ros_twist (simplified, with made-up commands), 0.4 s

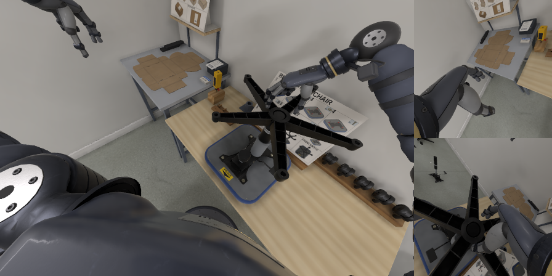R 529 -91 397, -11 -1 -99, -1 100 -1, 79, tips 15 1 125, 23 93 126, 6 96 125, -10 40 66, -21 40 59. L 429 528 531, 0 -1 -100, -91 -42 0, 78, tips 15 0 124, 24 -93 126, 6 -93 125, -10 -40 66, -21 -39 59. Base. Head 21 57. Camera 116 25 729, 51 20 -84, 36 -93 0

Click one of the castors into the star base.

right_twist: {linear: {x: -0.017, y: -0.088, z: 0.084}, angular: {x: 0.00, y: -0.03, z: -0.38}}
right_gripper: {position: 0.068}
right_thumb: {thumb_x: 0.000, thumb_y: 0.005, thumb_z: 0.000}
right_index: {index_x: 0.000, index_y: -0.006, index_z: 0.001}
right_middle: {middle_x: 0.000, middle_y: -0.010, middle_z: 0.000}
right_ring: {ring_x: -0.002, ring_y: 0.000, ring_z: 0.001}
right_little: {little_x: 0.002, little_y: -0.003, little_z: 0.001}
left_twist: {linear: {x: 0.000, y: 0.000, z: 0.000}, angular: {x: 0.00, y: 0.00, z: 0.00}}
left_gripper: {position: 0.078}
left_thumb: {thumb_x: 0.000, thumb_y: 0.000, thumb_z: 0.000}
left_index: {index_x: 0.000, index_y: 0.000, index_z: 0.000}
left_middle: {middle_x: 0.000, middle_y: 0.000, middle_z: 0.000}
left_ring: {ring_x: 0.000, ring_y: 0.000, ring_z: 0.000}
left_little: {little_x: 0.000, little_y: 0.000, little_z: 0.000}
cmd_vel: {linear: {x: 0.000, y: 0.000}, angular: {z: 0.000}}
head: {pan: 0.00, tilt: 0.00}
